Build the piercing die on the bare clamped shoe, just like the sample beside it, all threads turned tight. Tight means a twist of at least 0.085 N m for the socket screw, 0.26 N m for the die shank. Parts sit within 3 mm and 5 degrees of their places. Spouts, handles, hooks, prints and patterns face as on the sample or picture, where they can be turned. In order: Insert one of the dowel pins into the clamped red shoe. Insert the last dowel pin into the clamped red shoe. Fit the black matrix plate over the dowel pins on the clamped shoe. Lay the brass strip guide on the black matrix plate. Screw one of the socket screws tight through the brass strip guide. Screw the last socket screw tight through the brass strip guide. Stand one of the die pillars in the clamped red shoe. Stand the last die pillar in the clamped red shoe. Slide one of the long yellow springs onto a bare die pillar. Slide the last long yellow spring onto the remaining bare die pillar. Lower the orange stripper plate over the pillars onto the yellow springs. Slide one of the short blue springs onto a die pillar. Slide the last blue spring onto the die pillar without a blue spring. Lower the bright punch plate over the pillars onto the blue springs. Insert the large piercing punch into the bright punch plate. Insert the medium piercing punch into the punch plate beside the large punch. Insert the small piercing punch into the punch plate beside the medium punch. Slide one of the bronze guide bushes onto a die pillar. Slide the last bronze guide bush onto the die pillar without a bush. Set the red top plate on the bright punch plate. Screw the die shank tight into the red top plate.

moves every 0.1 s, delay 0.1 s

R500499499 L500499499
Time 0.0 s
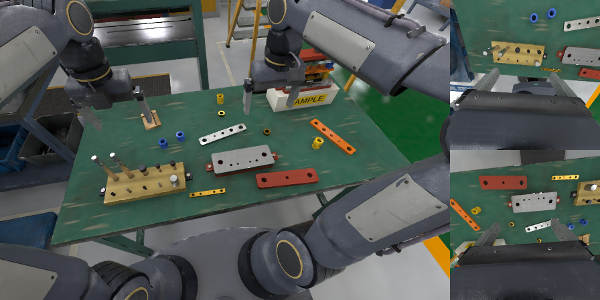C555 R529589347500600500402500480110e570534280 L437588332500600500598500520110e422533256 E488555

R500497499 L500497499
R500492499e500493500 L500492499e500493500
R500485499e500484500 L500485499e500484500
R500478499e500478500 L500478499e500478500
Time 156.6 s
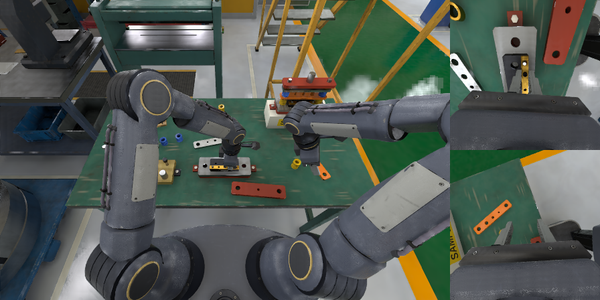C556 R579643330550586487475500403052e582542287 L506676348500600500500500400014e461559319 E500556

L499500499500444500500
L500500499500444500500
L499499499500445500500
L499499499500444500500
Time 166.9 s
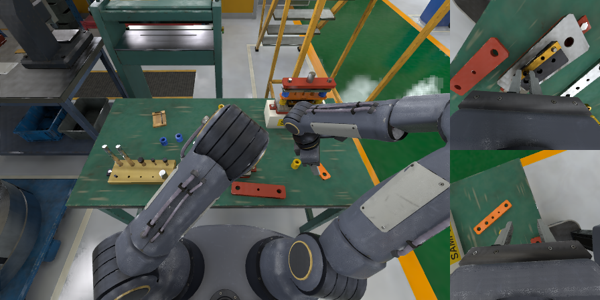C556 R579643330550586487475500403052e582542287 L506676348500600500426500568015e502560294 E500556

L499500499501466500500
L499499499500486500500
hold
L499499500500500500485
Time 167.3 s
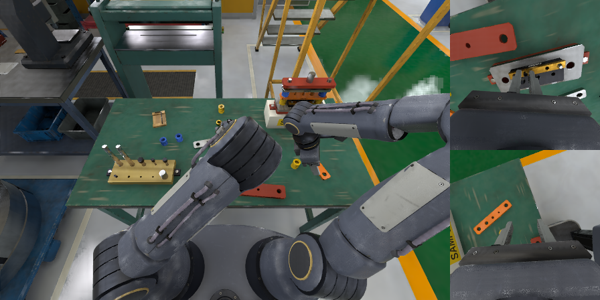C556 R579643330550586487475500403052e582542287 L505677348500600500406500533015e507563291 E500556

hold
hold
hold
hold
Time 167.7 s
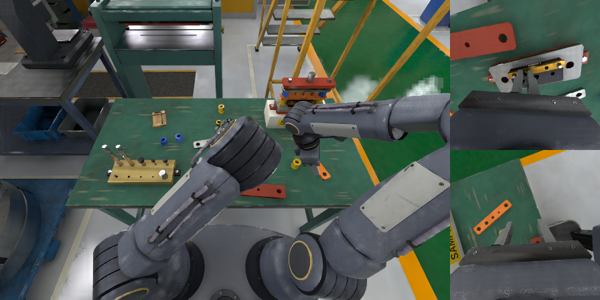C556 R579643330550586487475500403052e582542287 L505676348500600500406500533008e507563291 E500556

hold
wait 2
L499500498500523500500
L499500498500545500500
L499500498500556500500
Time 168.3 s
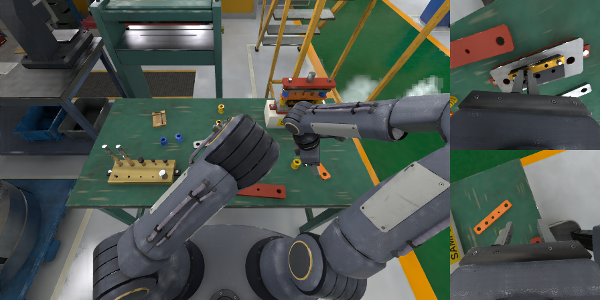C556 R579643330549586487475500403052e582542287 L505677348499600500414499551007e506563292 E500556

L499500498499556500500
L499500499499555500500
L499500499499556499500
L499500499499555499500
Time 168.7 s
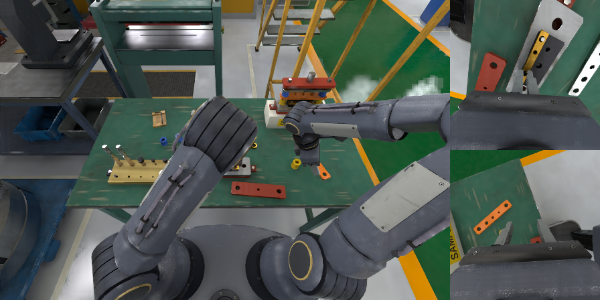C556 R579643330549586487475500403052e582542287 L505677348499600500476500597007e498558297 E500556

L499500499500556500500
L499500499500555500500
L499500500500556500500
L499500500500556500500
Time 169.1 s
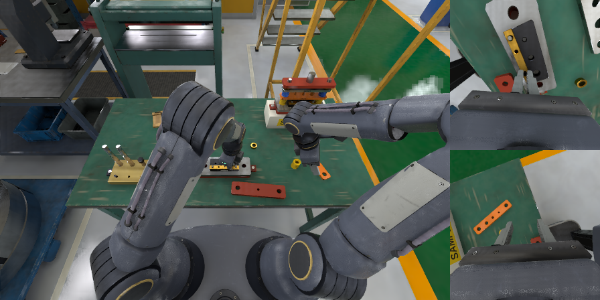C556 R579643330549586487475500403052e582542287 L505677348499600500561500579007e487555303 E500556

L499500500500556500500
L499500500500555500500
L499500500499555500500
L500500500499556500500
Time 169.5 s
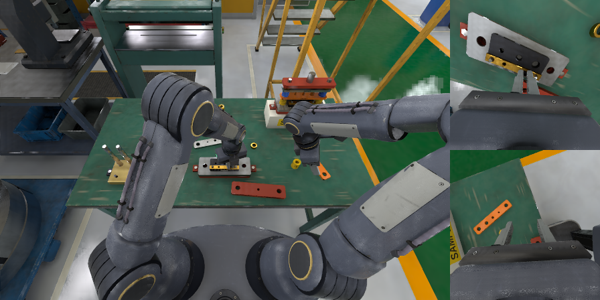C556 R579643330550586487475500403052e582542287 L505677347499600500598500521007e481555307 E500556

L500500500500555499500
L500500500500555499500
L500500500500556499500
L500500500500556500500
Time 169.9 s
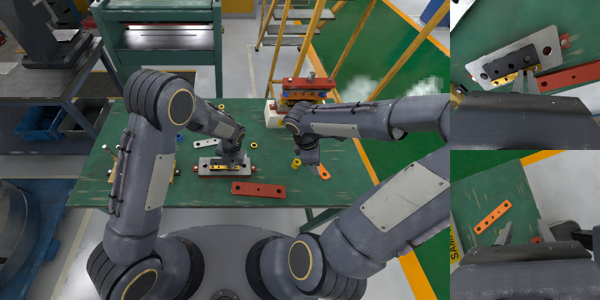C556 R579643330550586487475500403052e582542287 L505677347500600500578500437007e471556314 E500556

L501500500500555500500
L501500500500556500500
L501500500500556499500
L501500500500556499500
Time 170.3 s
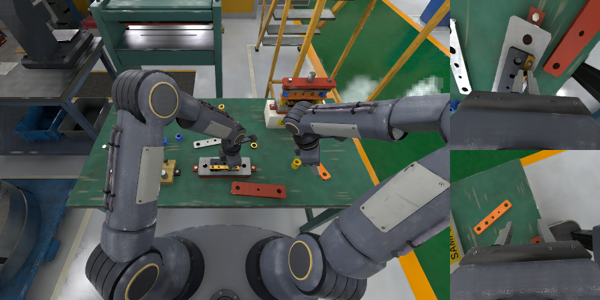C556 R579643330550586487475500403052e582542287 L505677348499600500519500402007e465558317 E500556

L501500499500555499500
L501500499500556499500
L501500499500556500500
L501500499500555500500
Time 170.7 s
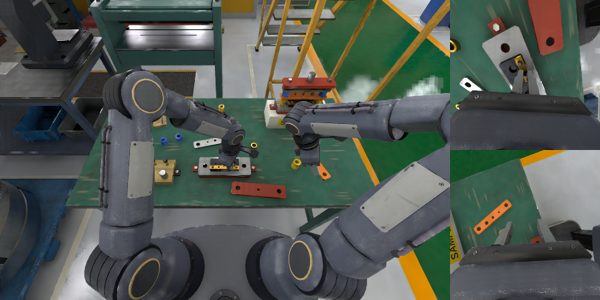C556 R579643330550586487475500403052e582542287 L505677348500600500444500417007e457562321 E500556

L501500499500556500500
L501500499499555500500
L500500499499555500500
L500500498499556499500
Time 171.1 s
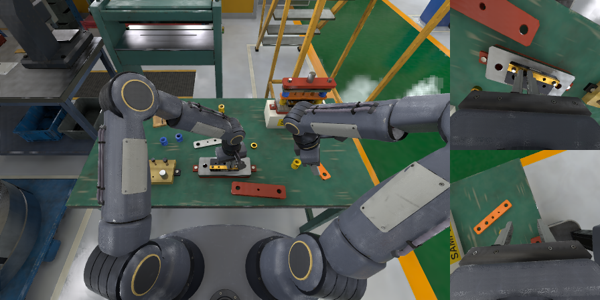C556 R579643330550586487475500403052e582542287 L505677348499600500402499482007e451566325 E500556

L500500498500556499500
L500500498500555500500
L500500498500552500510
L500500499500534500508
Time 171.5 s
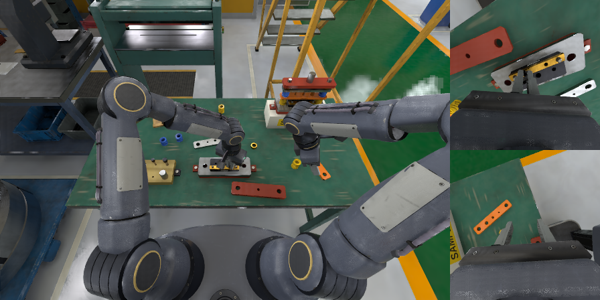C556 R579643330550586487475500403052e582542287 L506677348500600501418499558007e446571328 E500556

hold
hold
hold
hold
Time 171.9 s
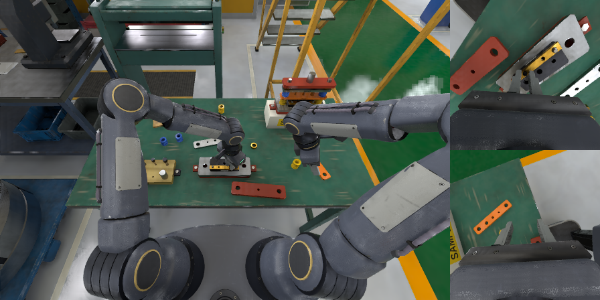C556 R579643330550586487475500403052e582542287 L506677348500600500432500573015e444573329 E500556

L499499499500496500500
L499499499500478500500
L499499499500458500500
L500499499500446500500
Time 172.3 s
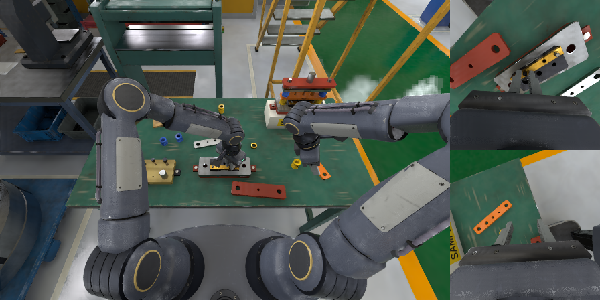C556 R579643330550586487475500403052e582542287 L506677348500600500413500550015e446571328 E500556

L500499499500444500500
L499500499500444500500
L499500499500444500500
L499499499500445500500
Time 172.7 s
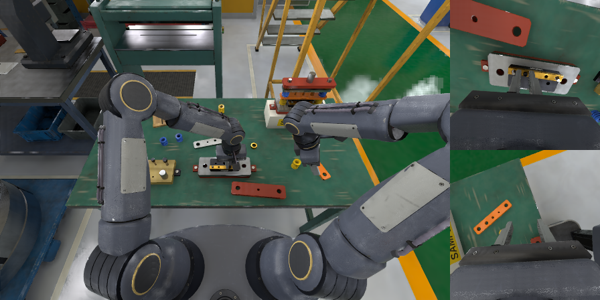C556 R579643330550586487475500403052e582542287 L505677348500600500401500483015e450568326 E500556

L500499499501444500500
L500500499501443500500
L499500499500443500500
L499499499500445500500
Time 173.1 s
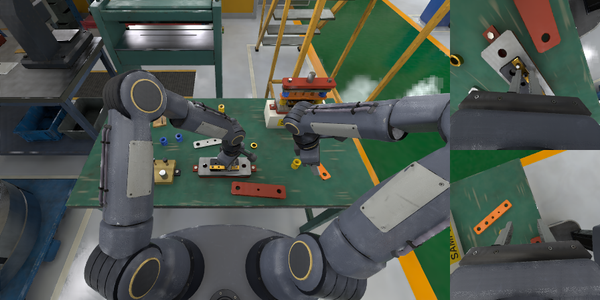C556 R579643330550586487475500403052e582542287 L506677347500600500443500418015e456563322 E500556

L499499499500444500500
L499499499500444500500
L499499499500444500500
L500499499500445500500
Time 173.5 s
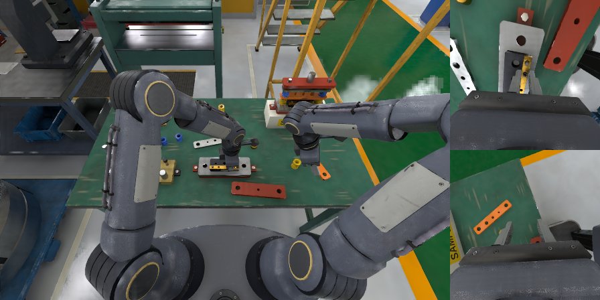C556 R579643330550586487475500403052e582542287 L505677348500600500529500404015e465558317 E500556

L500499499500445500500
L499500499500444500500
L499500499500444500500
L499500499500445500500
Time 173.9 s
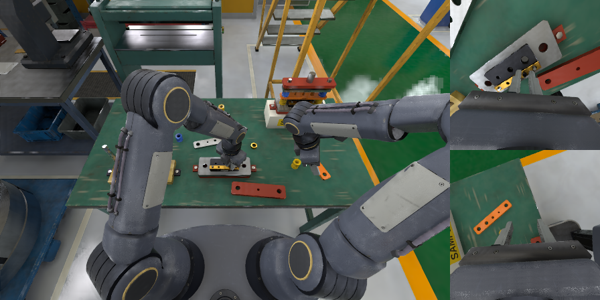C556 R579643330550586487475500403052e582542287 L505677348500600500588500453015e473556313 E500556

L499499499501444500500
L499499499501445500500
L499499499500444500500
L499499499500444500500
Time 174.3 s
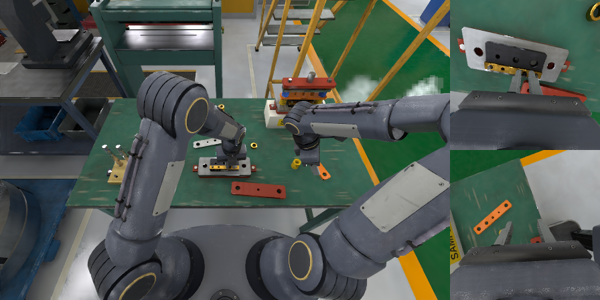C556 R579643330550586487475500403052e582542287 L505677348500600500598500521015e479555309 E500556

L500499499500444500500
L500499499500446500500
L499500499500444500500
L499500499501444500500
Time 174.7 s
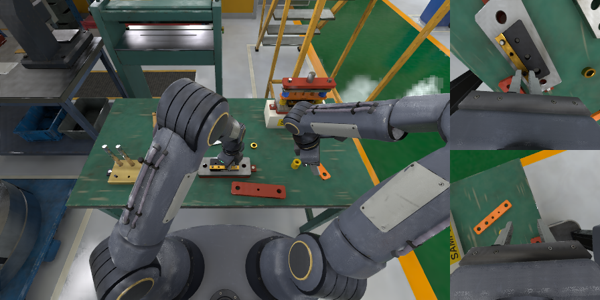C556 R579643330550586487475500403052e582542287 L506677348500600500553500585015e487556304 E500556

L499500499501445500500
L499499499500444500500
L499499499500444500500
L499499499500443500500
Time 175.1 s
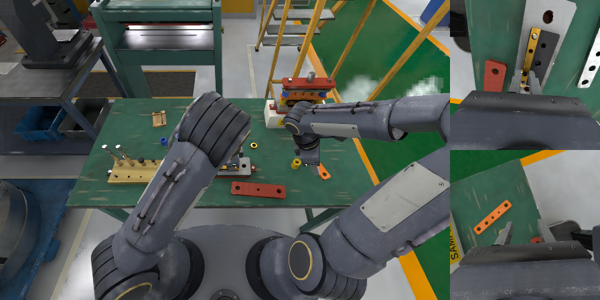C556 R579643330550586487475500403052e582542287 L505677348500600500467500594015e498559297 E500556

L499500499501444500500
L499500499501445500500
L499500499500449500500
L499499499500467500500
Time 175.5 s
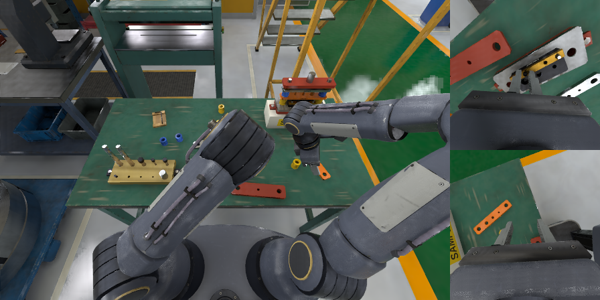C556 R579643330550586487475500403052e582542287 L505677348500600500414500552015e504562293 E500556

hold
hold
L499500499500501500485
hold
hold
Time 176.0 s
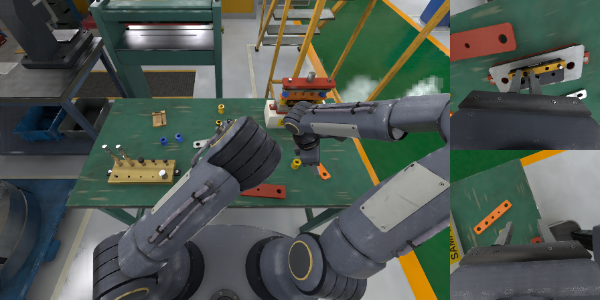C556 R579643330550586487475500403052e582542287 L505677348500600500406500534015e507564291 E500556

hold
L500499499
hold
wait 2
L500499499500522500500
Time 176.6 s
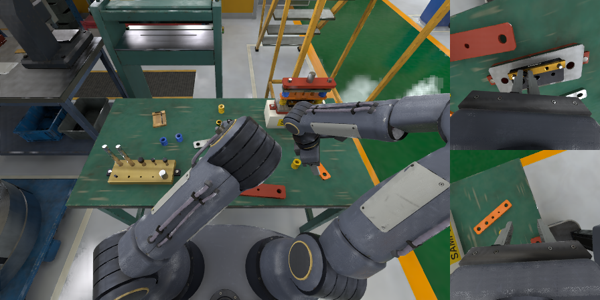C556 R579643330550586487475500403052e582542287 L505677348500600500406500534008e507564291 E500556

L500499499500544500500
L500499499500556499500
L500499499500558499500
L500499499500557499500
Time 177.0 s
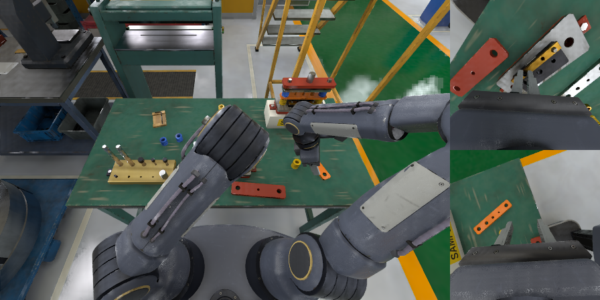C556 R579643330550586487475500403052e582542287 L505677348499600500450499587008e500560296 E500556

L499499499499556500500
L499499499499556500500
L500499499499557499500
L500499499500557499500
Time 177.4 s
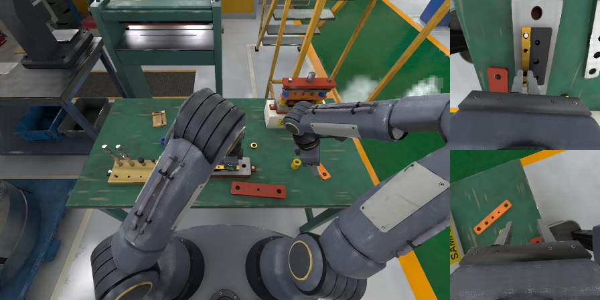C556 R579643330549586487475500403052e582542287 L505677348499600500529500596008e492557301 E500556

L500499499500555499500
L500499499500556500500
L500499500500557500500
L500499500499556500500
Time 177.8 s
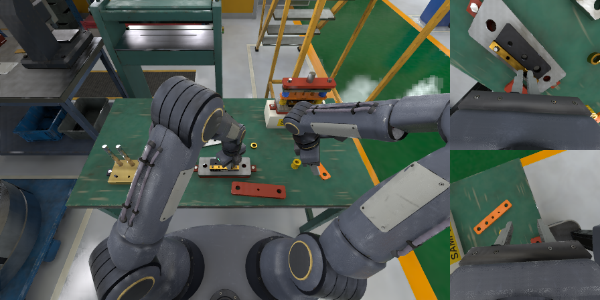C556 R579643330550586487475500403052e582542287 L505677347500600501584500555008e485555305 E500556

L500499500499556500500
L500499500500556500500
L500499500500556499500
L500499500500556499500
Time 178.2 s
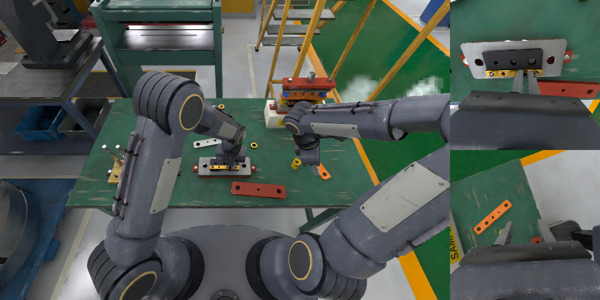C556 R579643330550586487475500403052e582542287 L505677348499600500597501477008e477556310 E500556

L500499500500556499500
L500499500500556500500
L500499500500556500500
L500499499500557499500
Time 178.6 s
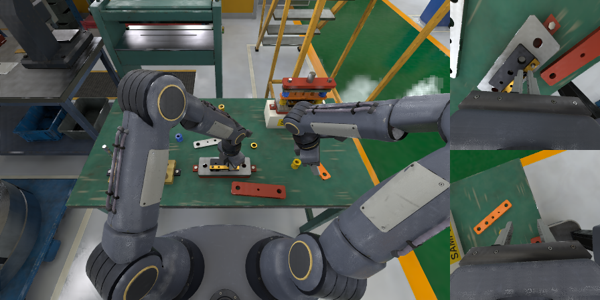C556 R579643330550586487475500403052e582542287 L505677347499600500551500414008e469557315 E500556

L500499499500556499500
L500499499500556500500
L500499499500557500500
L500499499500556500500
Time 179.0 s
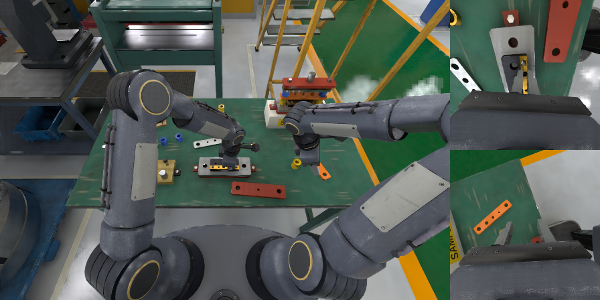C556 R579643330550586487475500403052e582542287 L505677347499600500464500407008e459561321 E500556

L500499499499556500500
L500499499499556500500
L500499499500555500500
L500499499500552499500
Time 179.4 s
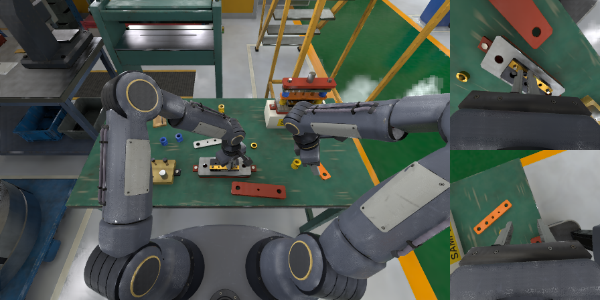C556 R579643330550586487475500403052e582542287 L505677347499600500413499451008e454565324 E500556

L500499499500548499500
L500499499500544500500
L500499499500544500500
L500499499500543500500
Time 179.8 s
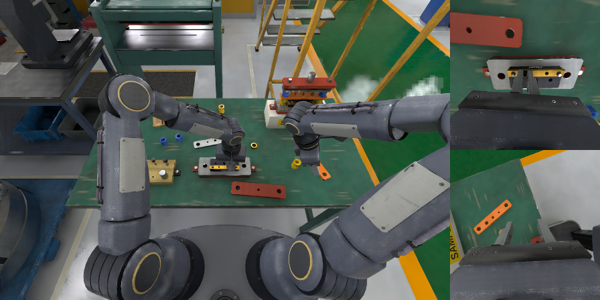C556 R579643330550586487475500403052e582542287 L505677348500600500401500517008e449569327 E500556

L500499499500542500500
L500499499500527500500
hold
hold
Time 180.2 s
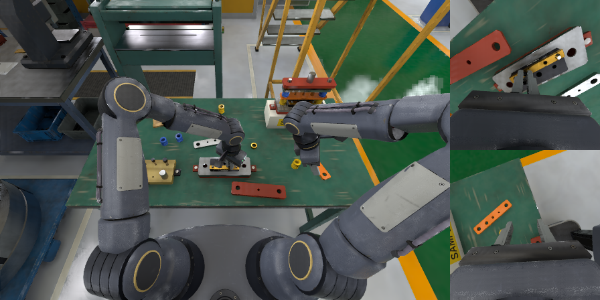C556 R579643330550586487475500403052e582542287 L506677348500600500420500559007e445572328 E500556

hold
L500499499500505500500
L500499499500510500500
L500499499500513500500
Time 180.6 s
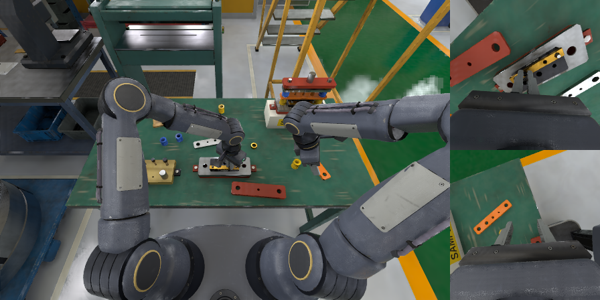C556 R579643330550586487475500403052e582542287 L506677348500600500424500564007e445573329 E500556

L500499499500512500500
L499499499500508500500
hold
hold
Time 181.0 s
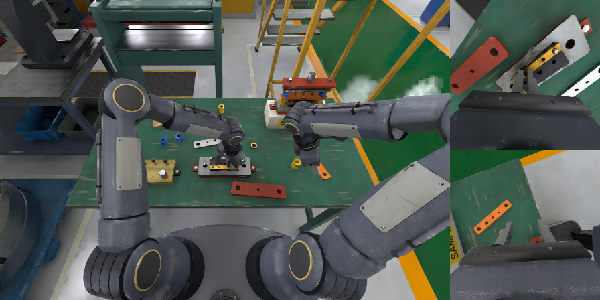C556 R579643330550586487475500403052e582542287 L506677348500600500431500572007e444573329 E500556

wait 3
L498499499
hold
hold
L498499499500505500500
L498499499500510500500
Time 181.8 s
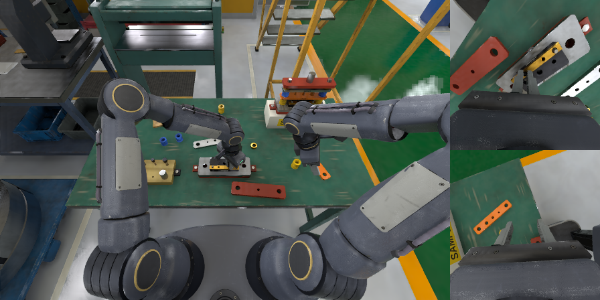C556 R579643330550586487475500403052e582542287 L505677348500600500432500573007e444573329 E500556

L498499499500513500500
L498499499500513500500
hold
L498499499500504500500
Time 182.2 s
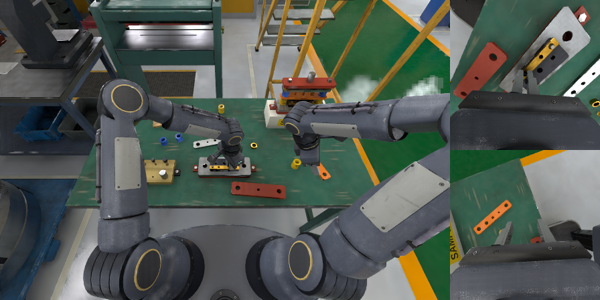C556 R579643330550586487475500403052e582542287 L505677347500600500444500583008e443574329 E500556

hold
hold
L498499499500501501510
L498499499500500501507
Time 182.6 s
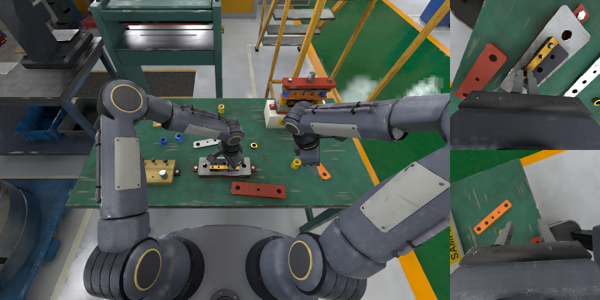C556 R579643330550586487475500403052e582542287 L505677347500600500445500584008e443574329 E500556

hold
hold
L499498499
L498492499
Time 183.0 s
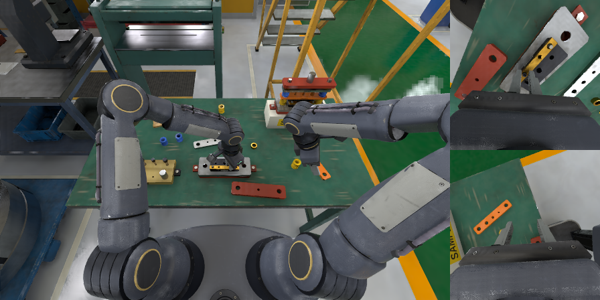C556 R579643330550586487475500403052e582542287 L505677347500600500445500584015e443574329 E500556

L495485499500496500500
L483480498500484500500
L470479497500471499500
L459483496500461499500
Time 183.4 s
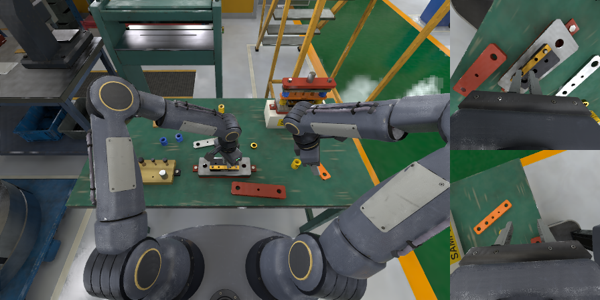C556 R579643330550586487475500403052e582542287 L499670347500600500429500570015e437568325 E500556

L454489496500456500500
L452494496500454501500
L451496496500452501500
L451498496500452500500
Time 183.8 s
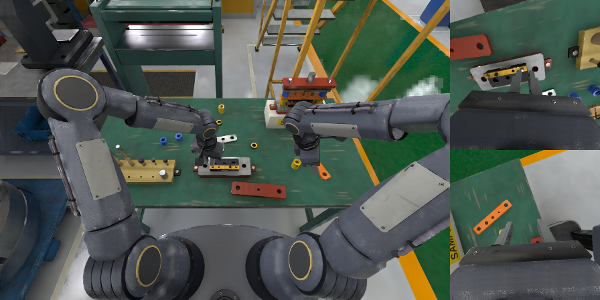C556 R579643330550586487475500403052e582542287 L482667346500600500402500521015e430560317 E500556

L452498496500453500500
L452499496500454500500
L452499496500454500500
L452500496500453500500
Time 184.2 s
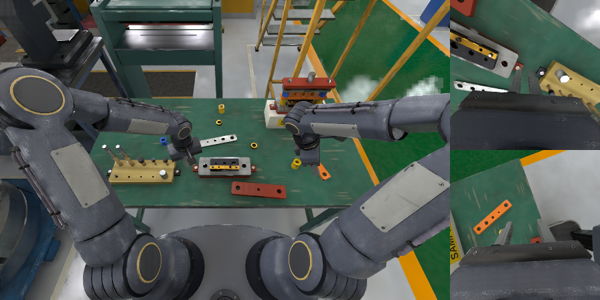C556 R579643330550586487475500403052e582542287 L462667345500600500411500455015e422553308 E500556

L451500497500453500509
L451500496500453501500
L451499496500453501500
L452499496500452500500
